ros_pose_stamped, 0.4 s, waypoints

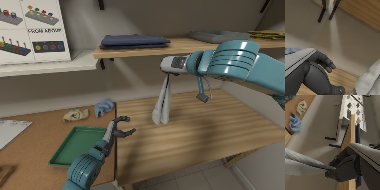R 499 -206 464, 77 -31 -55, 48 85 20, 0, tips 16 42 125, 22 50 126, 7 47 125. L 426 -16 237, 31 -89 -34, -95 -30 -6, 50, tips 15 -14 124, 21 -79 125, 4 -79 125. Base. Head -12 38. Camera 146 -18 633, 77 -16 -62, -21 -98 0
right_pose: {position: {x: 0.4991, y: -0.2061, z: 0.4635}, orientation: {x: 0.270, y: 0.838, z: -0.034, w: 0.473}}
right_gripper: {position: 0.0000}
right_thumb: {thumb_x: 0.0160, thumb_y: 0.0420, thumb_z: 0.1246}
right_index: {index_x: 0.0223, index_y: 0.0499, index_z: 0.1256}
right_middle: {middle_x: 0.0074, middle_y: 0.0475, middle_z: 0.1249}
left_pose: {position: {x: 0.4259, y: -0.0162, z: 0.2368}, orientation: {x: 0.650, y: -0.497, z: 0.480, w: 0.318}}
left_gripper: {position: 0.0496}
left_thumb: {thumb_x: 0.0152, thumb_y: -0.0144, thumb_z: 0.1243}
left_index: {index_x: 0.0209, index_y: -0.0790, index_z: 0.1254}
left_middle: {middle_x: 0.0043, middle_y: -0.0791, middle_z: 0.1253}
base: {forward: 0.0000, left: 0.0000, turn_left: 0.000}
head: {pan: -0.209, tilt: 0.664}

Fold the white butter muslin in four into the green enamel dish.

right_pose: {position: {x: 0.5037, y: -0.2133, z: 0.4555}, orientation: {x: 0.190, y: 0.828, z: -0.073, w: 0.522}}
right_gripper: {position: 0.0006}
right_thumb: {thumb_x: 0.0185, thumb_y: 0.0723, thumb_z: 0.1088}
right_index: {index_x: 0.0182, index_y: 0.0285, index_z: 0.1147}
right_middle: {middle_x: 0.0054, middle_y: 0.0385, middle_z: 0.1197}
left_pose: {position: {x: 0.4245, y: -0.0323, z: 0.2308}, orientation: {x: 0.663, y: -0.452, z: 0.501, w: 0.324}}
left_gripper: {position: 0.0500}
left_thumb: {thumb_x: 0.0153, thumb_y: -0.0142, thumb_z: 0.1243}
left_index: {index_x: 0.0209, index_y: -0.0792, index_z: 0.1252}
left_middle: {middle_x: 0.0043, middle_y: -0.0801, middle_z: 0.1251}
base: {forward: 0.0001, left: -0.0005, turn_left: 0.000}
head: {pan: -0.212, tilt: 0.664}
